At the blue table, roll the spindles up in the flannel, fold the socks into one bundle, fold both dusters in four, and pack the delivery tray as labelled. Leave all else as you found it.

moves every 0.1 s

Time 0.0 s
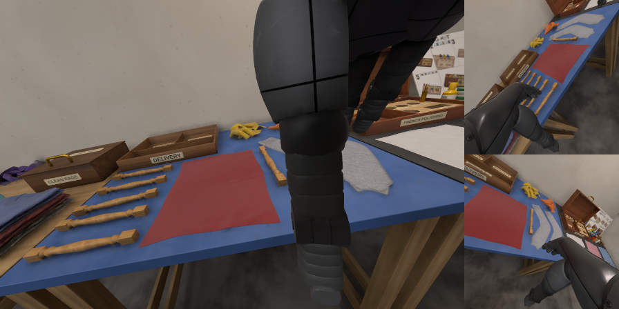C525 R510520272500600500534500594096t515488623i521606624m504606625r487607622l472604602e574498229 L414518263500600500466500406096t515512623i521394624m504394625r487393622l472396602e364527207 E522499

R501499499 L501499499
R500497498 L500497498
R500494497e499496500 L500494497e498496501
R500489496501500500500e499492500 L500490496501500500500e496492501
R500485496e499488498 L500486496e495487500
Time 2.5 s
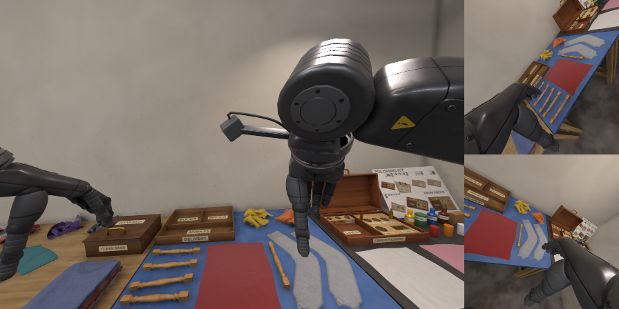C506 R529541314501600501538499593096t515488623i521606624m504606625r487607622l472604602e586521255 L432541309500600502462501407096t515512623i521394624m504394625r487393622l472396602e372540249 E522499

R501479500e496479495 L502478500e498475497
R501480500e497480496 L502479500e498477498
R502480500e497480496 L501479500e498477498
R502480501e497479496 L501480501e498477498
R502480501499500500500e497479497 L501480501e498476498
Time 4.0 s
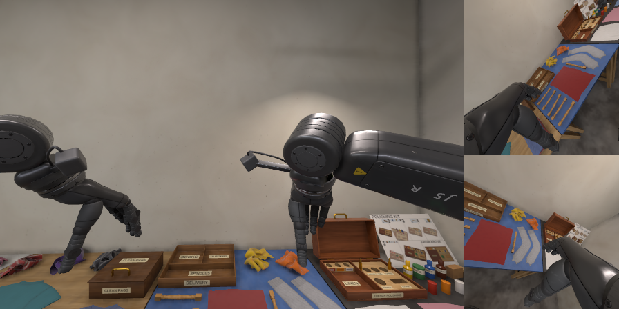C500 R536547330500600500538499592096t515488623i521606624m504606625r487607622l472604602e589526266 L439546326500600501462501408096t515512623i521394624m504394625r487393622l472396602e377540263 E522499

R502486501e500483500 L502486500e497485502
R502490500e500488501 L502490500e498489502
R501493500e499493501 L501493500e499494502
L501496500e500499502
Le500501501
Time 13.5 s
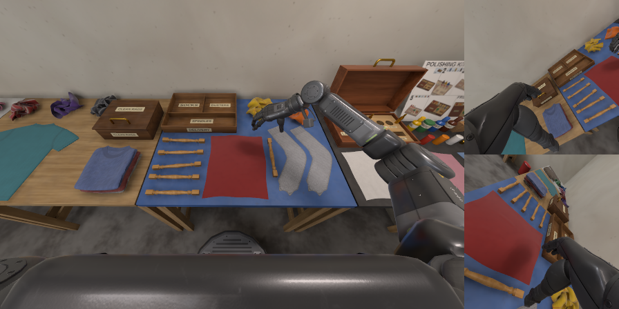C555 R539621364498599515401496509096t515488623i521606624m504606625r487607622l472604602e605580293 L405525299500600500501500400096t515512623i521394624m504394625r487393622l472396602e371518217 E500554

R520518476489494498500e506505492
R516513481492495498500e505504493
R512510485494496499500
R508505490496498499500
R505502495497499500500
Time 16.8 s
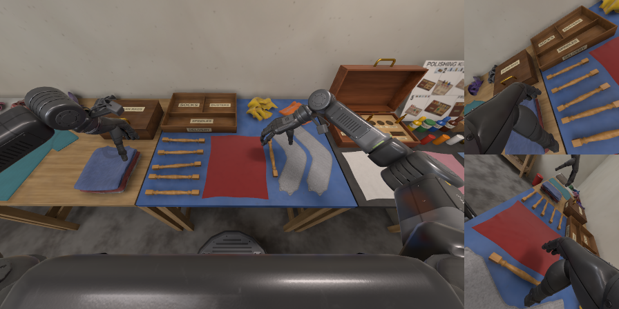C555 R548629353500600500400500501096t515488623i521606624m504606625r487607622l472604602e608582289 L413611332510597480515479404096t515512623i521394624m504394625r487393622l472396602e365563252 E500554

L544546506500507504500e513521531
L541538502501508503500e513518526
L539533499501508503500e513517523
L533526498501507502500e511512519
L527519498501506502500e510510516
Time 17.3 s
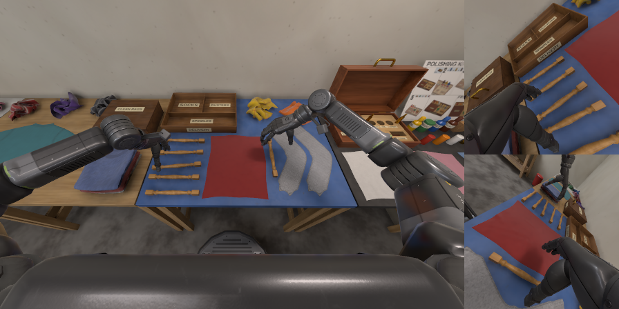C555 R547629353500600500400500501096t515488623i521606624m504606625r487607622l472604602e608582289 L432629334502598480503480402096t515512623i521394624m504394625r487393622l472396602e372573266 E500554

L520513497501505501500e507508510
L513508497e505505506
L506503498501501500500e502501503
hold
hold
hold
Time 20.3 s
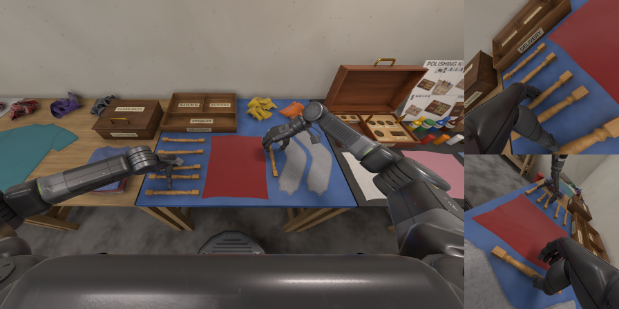C555 R547641353500600500400500501036t516522624i521573625m504574625r488575622l473577609e606587288 L437650326500598481499481402096t515512623i521394624m504394625r487393622l472396602e374581265 E500554

R501508499t499496501i500502500m500499500 L500499482
R501508499i500501500 L500500482
R500508499m500501500 L500500483501501500500
R500508499 L500500486503501500500
R501508499 L500501489505500500500
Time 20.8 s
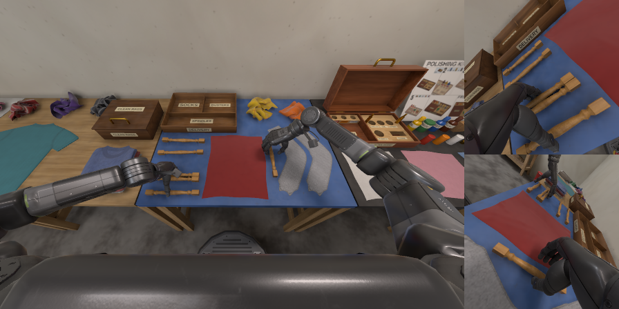C555 R547646353500600500400500501039t515520624i521574625m504574625r488574622l473577609e605589288 L437650318500599484499484401096t515512623i521394624m504394625r487393622l472396602e372579260 E500554

R500508499 L500501492507500500500
R500507499 L500501493508500500500
R500506499 L501501494507500500500
R501505500 L500501495506500500500
R500505500 L500501496505500500500
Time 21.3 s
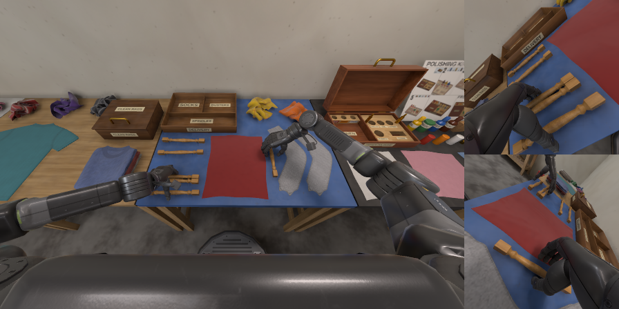C555 R548650353500600500400500501039t515520624i521574625m504574625r488574622l473577609e604591288 L437651315500600497499497400096t515512623i521394624m504393625r487393622l472396602e370579255 E500554

R500503499 L500500496504500500500
R500502499 L501500497503500500500
hold
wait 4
R501499499
hold
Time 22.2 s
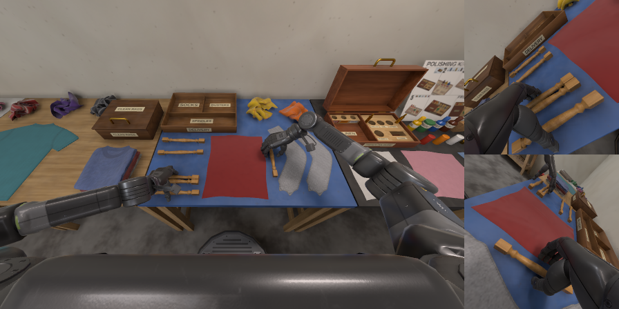C555 R547651353500600500400500501039t515520624i521574625m504574625r488574622l473577609e603591288 L437652315500600500499500400096t515512623i521394624m504393625r487393622l472396602e370580253 E500554

R500499499
hold
R500499499
hold
R501500499t500506500i500495500m500495500r500494500l500494500 L500500499t500495501i500505501m500506500r500506500l500504502
R501502500t500511500i500489500m500489500r500489500l500489500 L500501499t500489501i500511501m500511500r500511500l500508504
R501503500t500512500i500489500m500488500r500488500l500488500 L500502499500499500500t500489501i500510501m500512500r500512500l500508504
R500504500t500511500i500488500m500488500r500488500l500488500 L500502500t500488500i500499500m500512500r500512500
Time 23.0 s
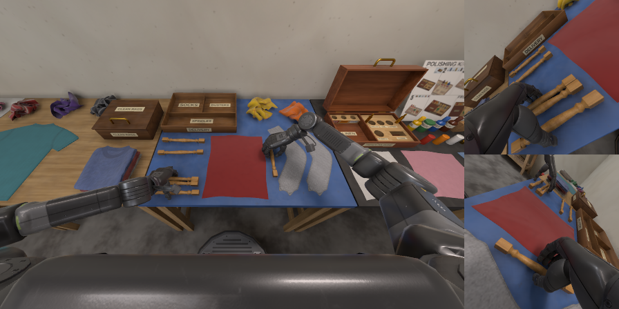C555 R548652353500600500400500501021t515529624i521565625m504565625r488565622l472567609e603592287 L437652315500600500499500400085t515502624i521403625m504403625r488403622l472402606e370580253 E500554

R500503500500499499500t500501500i500499500m500499500r500495500l500495500 L500501500t500488500m500512500r500512500l501506503
Rt501505498i500498499m500500499r500497500l500497500 L500500499t500488500i500495500m500512500r500512500l501510503
Rt501512496i500496498m500500499r500498499 Lt500488500m500512500r500512500l500511502
Rt501514496i500494498m500498499 Lt500497500i500504501m500499500r500498500l500501501
Ri500493498m500497499r500497499 Lt500494500i500508501m500499500r500496500l500498500
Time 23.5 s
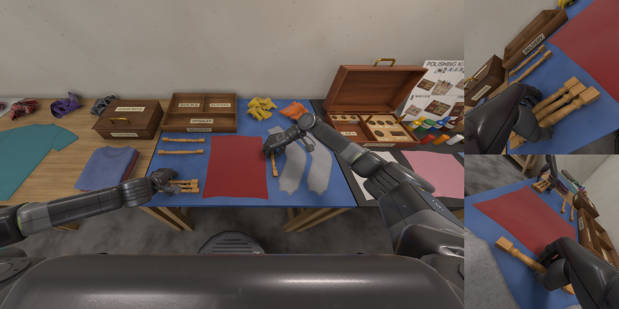C555 R548653353501600500400501500016t515531624i521562625m504563625r487561622l472561609e603592288 L437653315500600500500500400067t515489624i521398625m504417625r487418622l472415609e370580254 E500554

Rt501513496m500496499l500499500 Lt500489499i500510501m500500499
Lt501487499i500508501r500499500
Rl500499500 Lt501488499i500506500m500505500r500502500l500500499
Rm500497499 Lt500490499i500505500m500509500l500501499
Lm500510499
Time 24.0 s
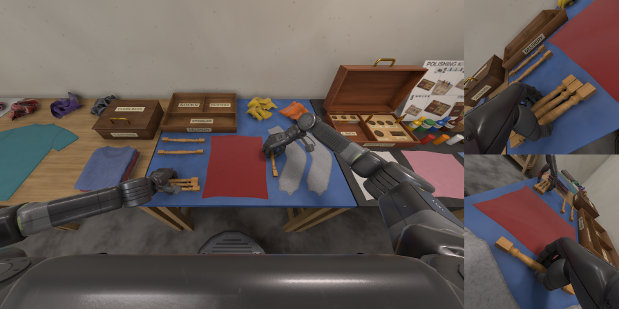C555 R548653353501600500400501500015t515532624i521562625m504562625r487561622l472560609e603592288 L437653315500600500500500400056t516483624i521411627m504413626r487413622l473415610e370580253 E500554

Lt499490499i500503500m500511499r500503500l499500499
Lt499489498l499499499
Ll499498498
hold
Ll499498498
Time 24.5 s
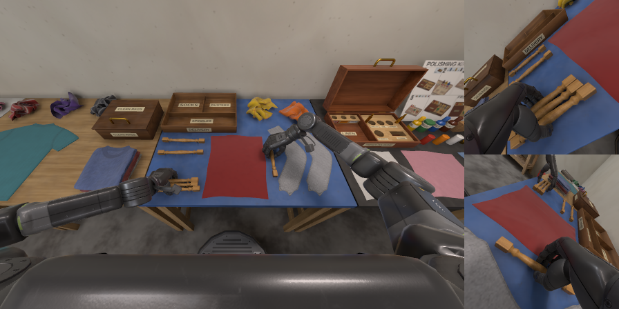C555 R548653353501600500400501500015t515532624i521562625m504562625r487561622l472560609e603592288 L437653315500600500500500400055t516484624i521413627m503415626r487415622l473416609e370580253 E500554

hold
Lt498488498
hold
hold
Lm501509498
hold
hold
Lm501509499
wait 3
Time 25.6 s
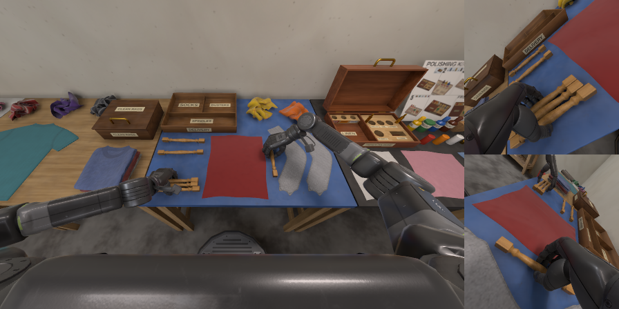C555 R548653353501600500400501500015t515532624i521561625m504562625r487561622l472560609e603592288 L437653315500600500500500400055t515484624i521413627m504415625r487415622l472416609e370580253 E500554

Lt498488498
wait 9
Lt499488498
hold
hold
R501498499 L501495500
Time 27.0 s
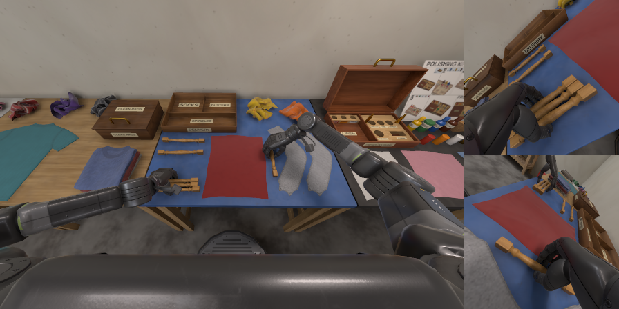C555 R548653353501600500400501500015t515532624i521562625m504562625r487561622l472560609e603592288 L437653315500600500500500400055t515484624i521413627m504415625r487415622l472416609e370580253 E500554

R501496499500501500500 L501490500
R501493500 L501484500501501500500
R501491500500501501500t499512496i499493498m500496498r501497499 L502481500e497490502
R501489500500501501500 L508480502
R501488499500502500500 L516482505500501500500
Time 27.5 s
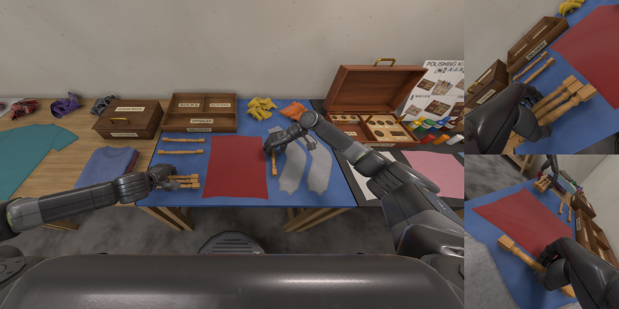C555 R548649353500600500400500502015t516532624i521562625m504561624r488560622l472560609e604591288 L439644316500600501499501400055t515484624i521413627m504415625r487415622l472416609e369577255 E500554

R502486500500502500500 L524488508
R503485500 L530494511
R503484500500502501500 L534497514500501500500
R504485499500503500500e508491499 L535498514
R504488499500504500500 L535498513
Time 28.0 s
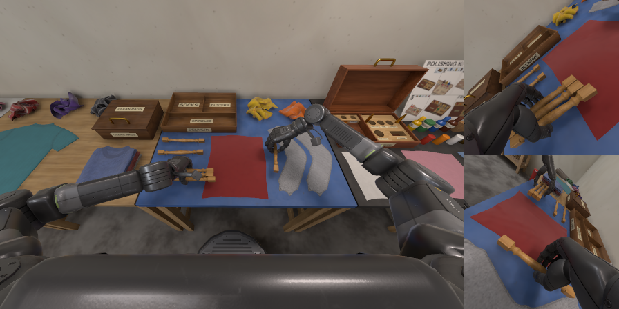C555 R549641353500600500400500506015t516532624i521562625m504561624r488559622l472560609e607588287 L456642322500600500497500400055t515484624i521413627m504415625r487415622l472416609e379588267 E500554

R504490499500505500500 L533499512r501502500e526516527
R504491499500507500500 L533499513501501500500
R503492499500507500500 L533499513
R503492498500507500500 L534498512500501500500r500502500
R504492498500507500500 L534498513
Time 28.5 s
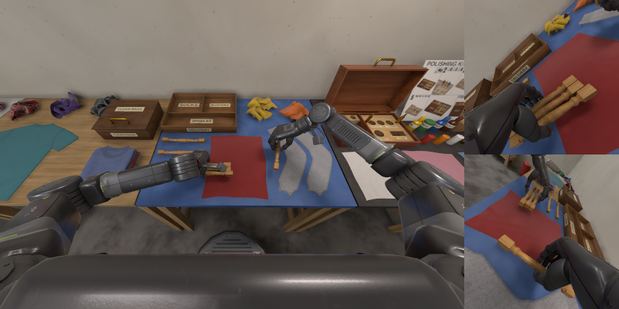C555 R551638353500600500402500518015t516532624i521562625m504561624r488559622l472560609e611586284 L473642330500600500496500400055t515484624i521413627m504415625r488415622l472416609e394597280 E500554

R504492499500507500500 L533498513t500488498
R505492499500507500500 L533498513501501499500e530506520
R504492499500507500500 L533498513e531504519
R504492498500507500500t498512497m501497499 L533498513500501500500e532504517
R504492498500507500500 L533499512500501500500e533503515
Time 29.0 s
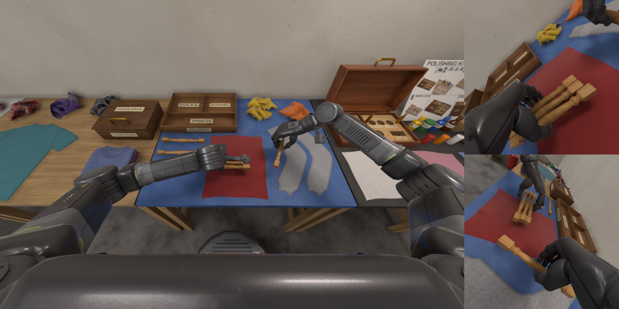C555 R554634353500600500405500531015t515532624i521562625m504561625r488559622l472560609e614584281 L491642337500600500494500400055t515484624i521413627m504415625r488415622l472416609e411600291 E500554

R504492499500506500500 L532499512e531502514
R504493499500506500500 L528501510e528502511
R503493499500506500500 L524504509
R502493498500505500500 L517509507501501500500
R502494499500504500500 L508514503
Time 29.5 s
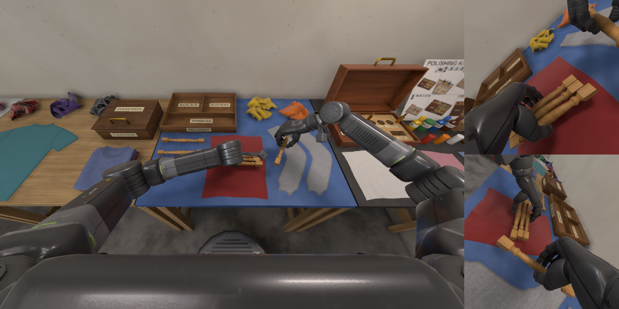C555 R555631352499600499409500541015t515532624i521562625m504561625r488560622l472560609e616582279 L504645342500600501493500400055t515484624i521413627m504415625r488415622l472416609e425602296 E500554

R501496499500503500500 L502514500
R500496499500502500500 L499511499
L499506499
hold
Lt499488498
hold
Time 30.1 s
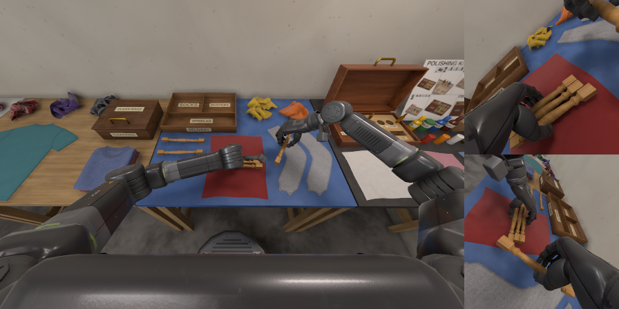C555 R556630353499600499410500543015t515532624i521562625m504561625r488560622l472560609e617581278 L504650342500600501493501400055t515484624i521413627m504415625r488415622l472416609e426604294 E500554

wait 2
L498499499
R498498498
L498498500
R498499499
L499498499
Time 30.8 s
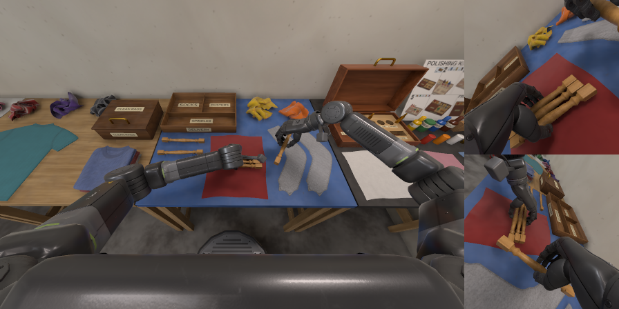C555 R556630352499600499410500543015t515532624i521562625m504561625r488560622l472560609e617582278 L504650343500600501493501400055t515484624i521413627m504415625r488415622l472416609e426603294 E500554

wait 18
Lm501510498
hold
hold
hold
hold
hold
hold
L499499499
L499501499
L499502499
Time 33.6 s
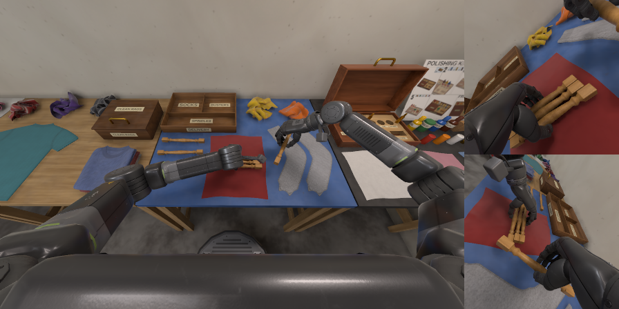C555 R556630352499600499410500543015t515532624i521562625m504561625r488560622l472560609e617582278 L504651342500600501493501400055t515484624i521413627m504415625r488415622l472416609e426604294 E500554

L500502499499500499500
L500501499
L499501499
L499501498
L499502498m500509499
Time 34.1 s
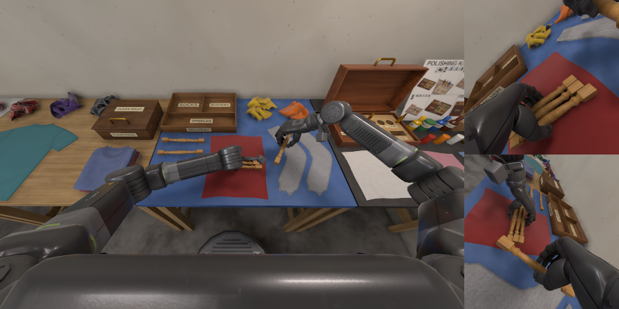C555 R556630352499600499410500543015t515532624i521562625m504561625r488560622l472560609e617582278 L504652342501600500493500400055t515484624i521413627m504415625r488415622l472416609e426604293 E500554

hold
hold
Lt499488499
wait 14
Lt499494499i500501500m500505499r500501500
Lt500501500i500501500m500501500r500501500
Li500499500m500499500r500499500l500499500
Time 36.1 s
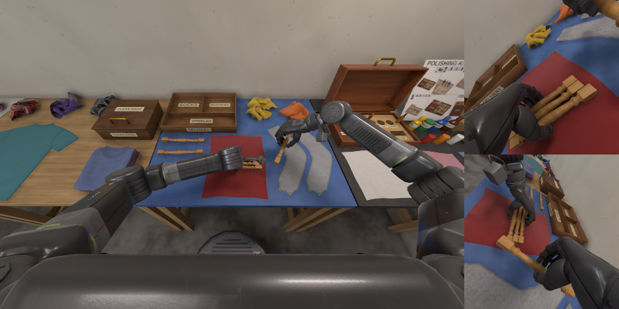C555 R556630352499600499410500543015t515532624i521562625m504561625r488560622l472560609e617582278 L504652342501600500493500400056t515485624i521413627m504415625r488415622l472416609e426604293 E500554

Lt500501500i500498500m500498500r500498500l500498500
Rt500513496i500494498m500498499r500498499 Lt500501500i500497500m500497500r500497500l500497500
Lt500502500i500496500m500497500r500496500l500497500
Lt500513500i500490500m500492500r500492500l500491498
Lt500519500i500489499m500488500r500487500l500488496
Lt500520499i500491498m500484500r500484500l500486494
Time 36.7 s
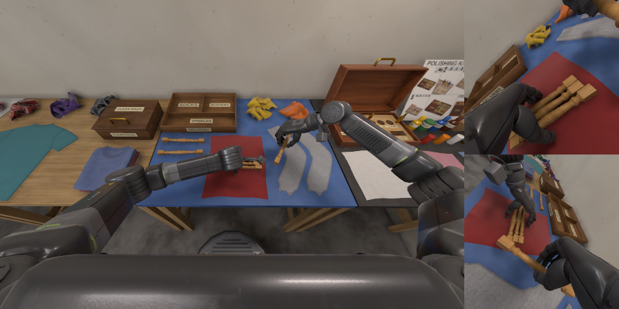C555 R556630352499600499410500543015t515532624i521562625m504562625r488560622l472560609e617582278 L504652342501600500493500400084t515501625i521401626m504403626r488402622l472403606e426604293 E500554

Lt500515498i500493498
Ll500494497
Lt500504499
Lr500499500
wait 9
L499496500
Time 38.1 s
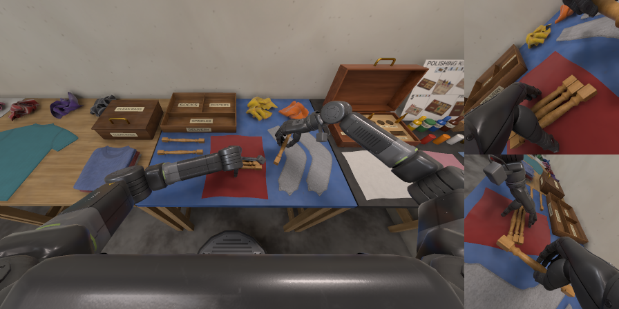C555 R556630352499600499410500543015t515532624i521562625m504562625r488560622l472560609e617582278 L504652342501600500493500400096t515512623i521395624m504394626r488393622l472396603e426604293 E500554

L499490500
L499483499
L498477499e499490507
L492475502e494488508
L482477506500499501500e486488505
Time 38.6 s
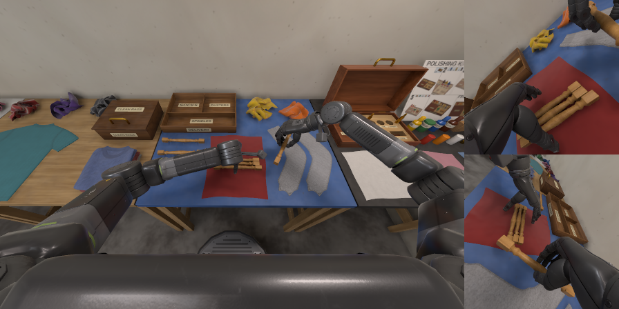C555 R556630353499600499410500543015t515532624i521562625m504562625r488560622l472560609e617582278 L503644343501600500493500400096t515512623i521395624m504394626r488393622l472396603e424601296 E500554

L471484510
R499498499 L463492513500499500500
L459498514
L457500515500499500500
L458499515500499500500e470489491
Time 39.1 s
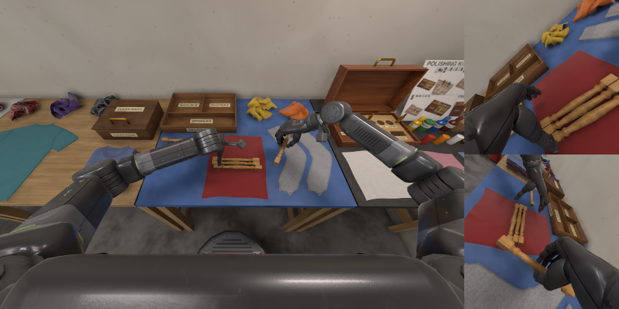C555 R556630352499600499410500543015t515532624i521562625m504562625r488560622l472560609e617582278 L484640350500600500495500400096t515512623i521395624m504394626r488393622l472396603e410597293 E500554

L459499515e472488491
L460498515500499500500e475489491
L459499515500498500500e476490490
L458499515
L458499515
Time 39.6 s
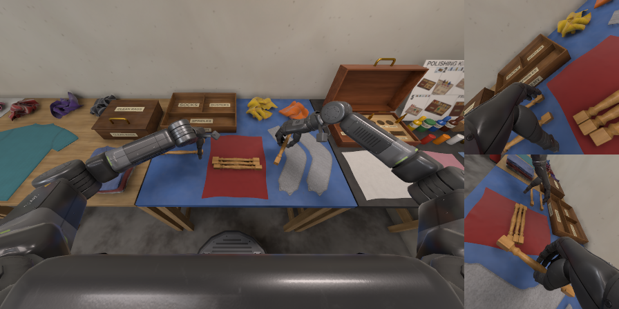C555 R556630352499600499410500543015t515532624i521562625m504562625r488560622l472560609e618582278 L463640358500600500497500400096t515512623i521395624m504394625r488393622l472396603e397591288 E500554

L458499515501499500500
L460500514
L461500514500499500500
L463502514500498500500
L471507510
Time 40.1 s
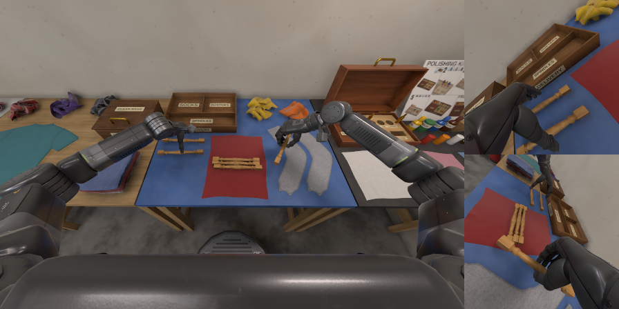C555 R556630352499600499410500543015t515532624i521562625m504562625r488560622l472560609e618582278 L444640366500600500499500400096t515512623i521395624m504394626r488393622l472396603e388586283 E500554

L481514506e497499497
L490517503
L497516500
L500511498
L501504499
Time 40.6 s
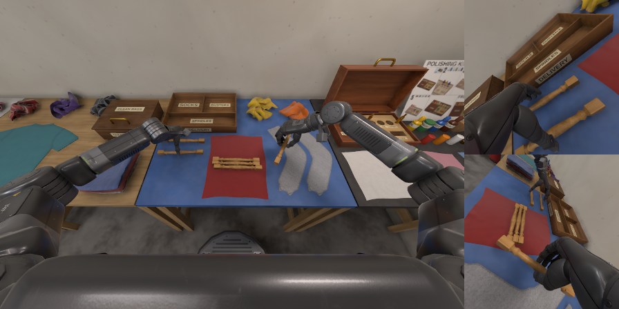C555 R556630352499600499410500543015t515532624i521562625m504562625r488560622l472560609e618582278 L436648368500600500500500400096t515512623i521395624m504394625r488393622l472396603e388588281 E500554

hold
L500499499
hold
R500498499501501500500 L500500499
L500503499
R500499499 L500505499
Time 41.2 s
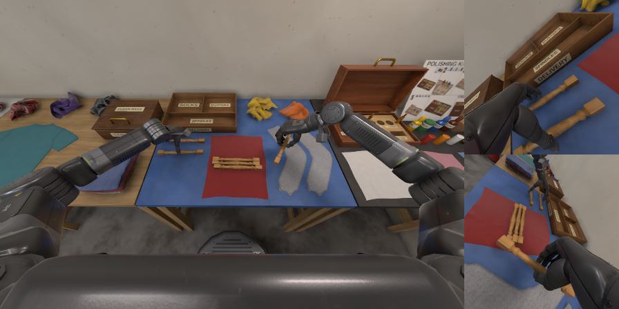C555 R556630352499600500410499544015t515532624i521562625m504562625r488560622l472560609e618582278 L437649368500600500500500400096t515512623i521395624m504394625r488393622l472396603e389588281 E500554

L500506499
L500505500
L500505500
L500504499
hold
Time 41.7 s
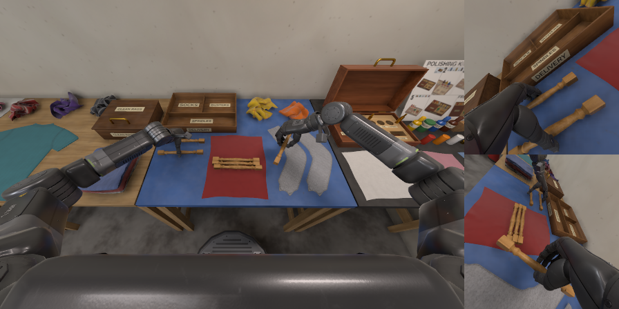C555 R556630352499600500410499544015t515532624i521562625m504562625r488560622l472560609e618582278 L437653368500600500500500400096t515512623i521395624m504394625r488393622l472396603e389590281 E500554

L500499499
hold
Rt499512496
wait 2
L501499499
hold
